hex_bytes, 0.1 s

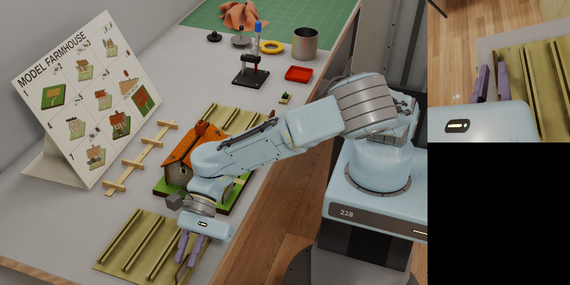R -63 791 724, -31 57 -76, -92 0 38, 17. Base. Camera 838, 0 58 81, 100 0 0

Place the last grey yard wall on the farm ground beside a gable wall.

7EA7F2832800800800C38800800800
